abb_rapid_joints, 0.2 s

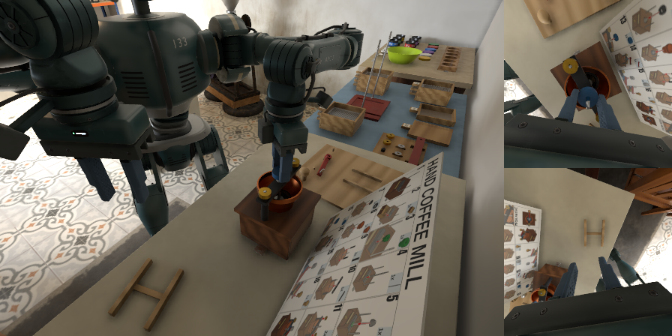R joints 108 27 -89 82 -75 102 87, 496 -118 273, 0 -1 -100, -50 -86 1, 40. L joints 97 39 -86 100 97 -97 -40, 459 159 189, 0 0 -100, 98 -20 0, 34. Torso joints 352. Base. Camera 804 -62 512, -72 32 -62, 42 91 -2
T_ROB_R: MoveAbsJ [108.2,27.0,-88.9,82.3,-75.0,101.7,87.1], vmax, fine, tool0;
T_ROB_R: g_MoveTo 39.6;
T_ROB_L: MoveAbsJ [96.8,39.4,-86.2,100.4,96.5,-97.2,-39.9], vmax, fine, tool0;
T_ROB_L: g_MoveTo 34.3;
Set_torso [351.7];
Set_base [0.0,0.0,0.0];

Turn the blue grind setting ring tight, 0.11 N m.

T_ROB_R: MoveAbsJ [108.3,26.9,-88.9,82.1,-75.0,101.9,87.0], vmax, fine, tool0;
T_ROB_L: MoveAbsJ [95.9,39.0,-85.6,100.0,96.1,-97.8,-69.9], vmax, fine, tool0;
T_ROB_L: g_MoveTo 24.6;
Set_torso [350.8];
Set_base [0.1,0.0,0.0];
